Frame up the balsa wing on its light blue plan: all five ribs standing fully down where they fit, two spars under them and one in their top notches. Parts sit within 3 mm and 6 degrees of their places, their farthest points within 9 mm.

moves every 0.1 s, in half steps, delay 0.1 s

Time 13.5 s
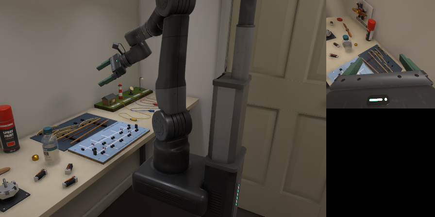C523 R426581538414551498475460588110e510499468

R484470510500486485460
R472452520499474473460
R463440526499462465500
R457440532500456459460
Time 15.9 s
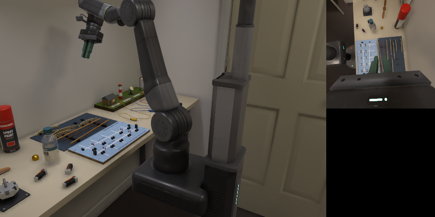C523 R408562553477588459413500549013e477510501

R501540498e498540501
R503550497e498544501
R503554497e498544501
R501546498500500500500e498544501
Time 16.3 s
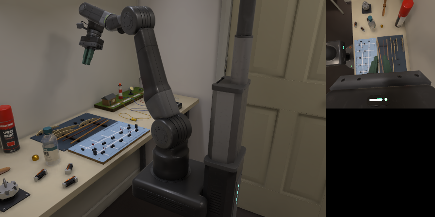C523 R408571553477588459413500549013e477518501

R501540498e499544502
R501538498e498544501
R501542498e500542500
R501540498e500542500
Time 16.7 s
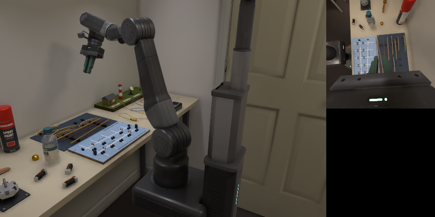C523 R408581553477588459413500549013e477528501

R501540498e500542500
R503538497e500542500
R503540497e500542500
R501542498e498542501
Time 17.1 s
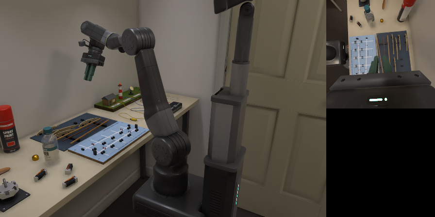C523 R408591553477588459413500549013e477537501

R501538498e498542501
R501534498e498542501
R501526498e500542500
R501516498e498528501
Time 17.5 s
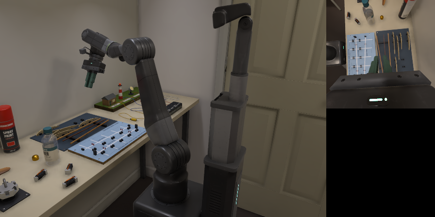C523 R408600552477588459413500549013e477546501

hold
hold
hold
hold
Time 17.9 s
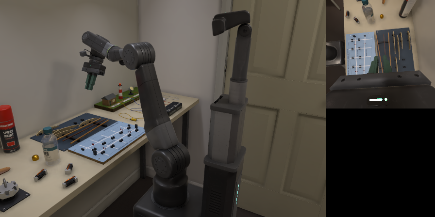C523 R408602552477588459413500549013e477550501

hold
R489522490
R472546480498500501500
R451572470
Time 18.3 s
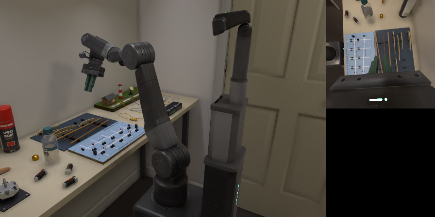C523 R405607551477588459413500549013e476550501

R436588461499502502500
R428598455499502502500
R431596456499502502500
R440584462
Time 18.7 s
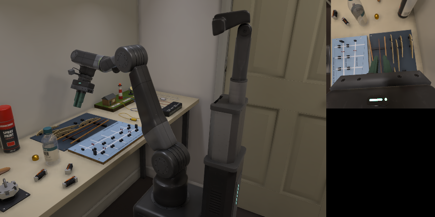C523 R390627542476587457413500550013e467554501

R455566470498502501500
R473540482
R487518491
R499506496501500502500
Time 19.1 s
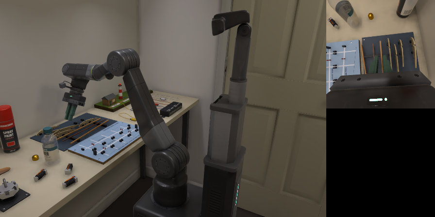C523 R383637538475587457414501551013e462556502

hold
hold
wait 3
R506508507
R510522514
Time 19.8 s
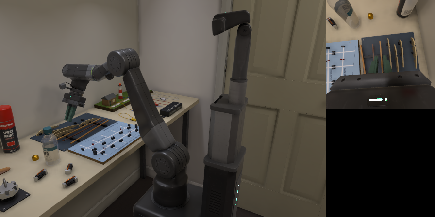C523 R383638538475587457414500551013e462557502

R514538523
R517548526
R517552525
R513548519
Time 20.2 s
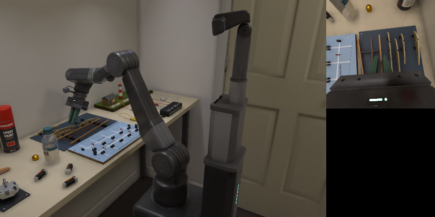C523 R386647543475587457414500551013e460559507

R509538510
R505526505
R502512501
R502504499
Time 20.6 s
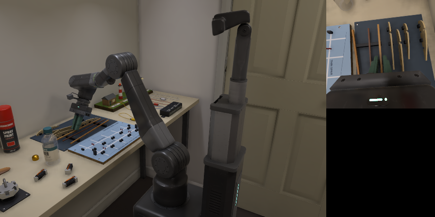C523 R387654545475587457414500550013e459561509

hold
hold
R499498498500500500487
hold
hold
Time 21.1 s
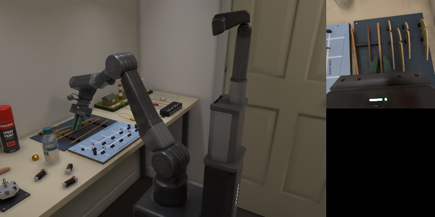C523 R387655545475587457414500551013e458561509

hold
hold
hold
hold
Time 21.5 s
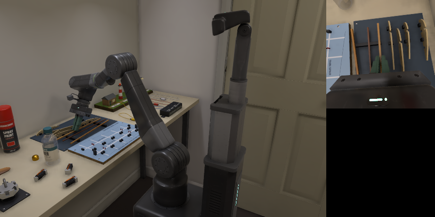C523 R387655545475587457414500551005e458561509

hold
R502490499
R505478497
R518468491
R534464481
R560470468
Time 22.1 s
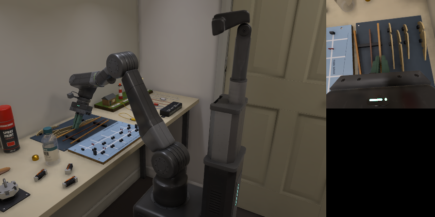C523 R389650544475587457414500551005e463558506

R584480457500498500500
R596490450
R600496447
R602500446
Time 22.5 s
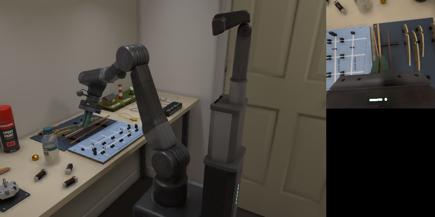C523 R407647535474586457413500550005e477548497

R600500449
R598500449499498498500
R593500453
R580504458
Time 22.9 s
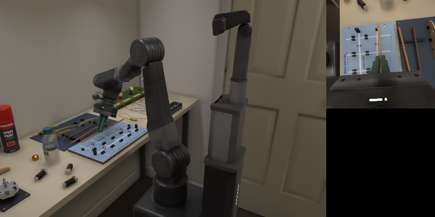C523 R426647525475586457413500550005e488544489

R564506467500498500500
R542508479
R524508488
R511506493
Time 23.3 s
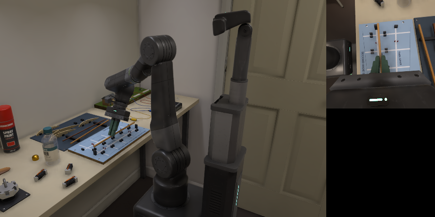C523 R441648518475586456413500549005e497541482

hold
hold
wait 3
R501500502
hold
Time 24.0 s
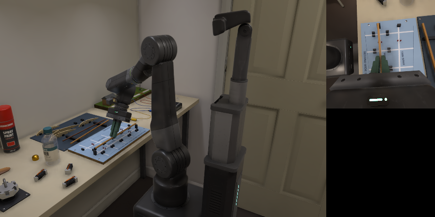C523 R442649517475586456413500549005e497541482

hold
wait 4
R499500498
R499504498
R499508498
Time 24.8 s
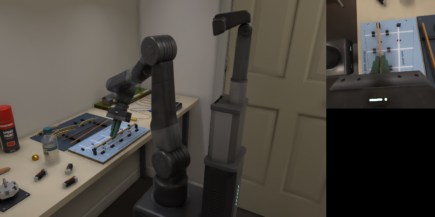C523 R442649518475586456413500549005e497541482

R500508500
R500508500
R502508499
R501510498
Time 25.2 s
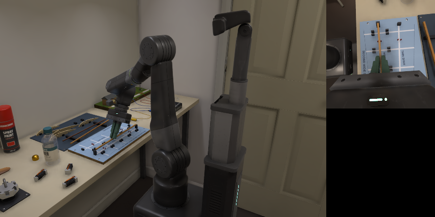C523 R442651518475586456413500549005e496541483

R500510500
R500508500
R500508500
R500508500
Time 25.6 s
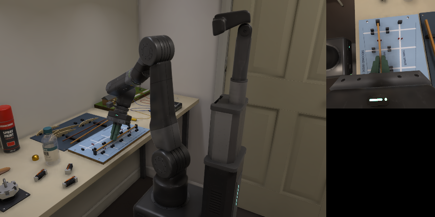C523 R442653518475587456413500549005e495541484

R500508500
R502508499
R502510499
hold
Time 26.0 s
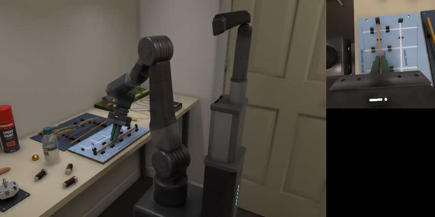C523 R442655518475587456413500549005e494542485

hold
R500502500
hold
hold
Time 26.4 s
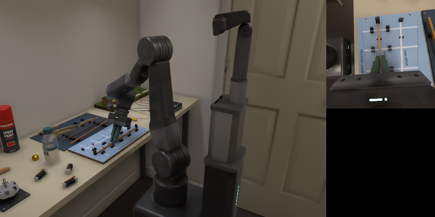C523 R442656518475586456413500549005e494542485

R500500500502500499510
R500498500502500499508
hold
hold
hold
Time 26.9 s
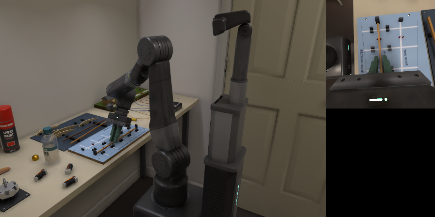C523 R442656518475586456413500549013e494542485

R501500498
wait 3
R500480500
R498458501
R481440505500500500500
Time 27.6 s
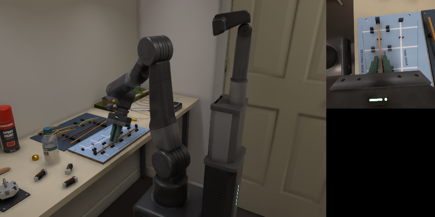C523 R442654518475587456413500549013e494542484

R457430516
R425434528
R398448537
R381470542502500499500
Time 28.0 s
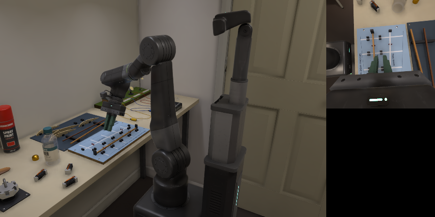C523 R432640521476587457413500549013e495541483

R375488545
R381498542500502500500
R390500539500502500500
R413500531
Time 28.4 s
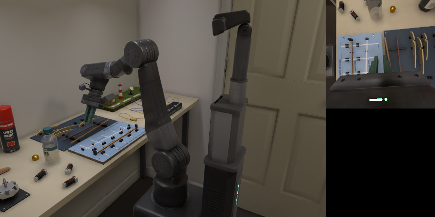C523 R403636532477587457413501549013e474549495

R438500523
R466500511
R485500504
hold
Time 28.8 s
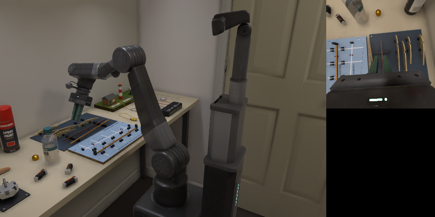C523 R391636536477587457413501549013e467553499

hold
hold
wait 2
R504498499
hold
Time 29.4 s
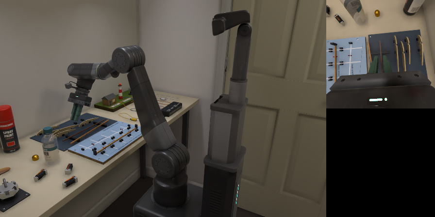C523 R391637536476587457413500549013e468553499

hold
hold
R505510505
R510524514
R514540521
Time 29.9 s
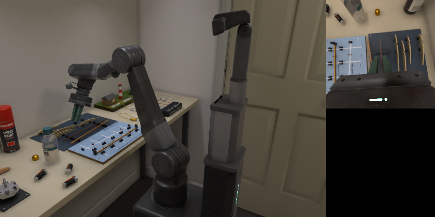C523 R392639538476587457413500549013e467553500

R517552525
R514556523
R511552518
R509540510502500499500
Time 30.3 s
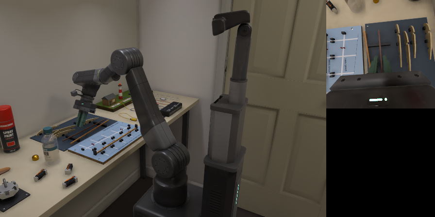C523 R395649542476587457413500549013e465556504

R505526503
R502512499
R502506499
hold
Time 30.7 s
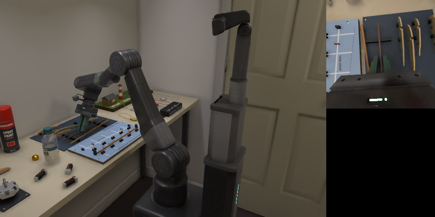C523 R395655543476588458413500549013e463557506

hold
R499498498500500500487
hold
hold
hold
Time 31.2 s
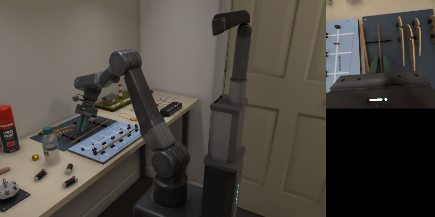C523 R395655543476588458413500549005e463558507

hold
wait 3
R501488498
R505478497
R523468486500502500500
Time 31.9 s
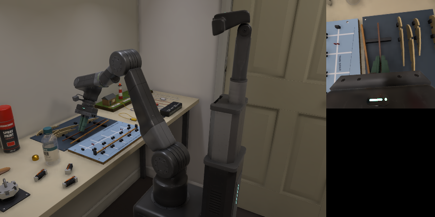C523 R395654543476588458413500549004e463557506

R549464473500504500500
R580472456500506500500
R599486445500506500500
R603502442500506500500
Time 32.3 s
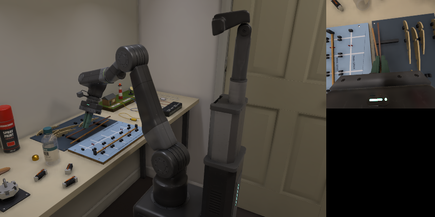C523 R408648536474587459415500553004e477548497

R595516446500506500500
R572520460499504498500
R547518473499502498500
R521512486
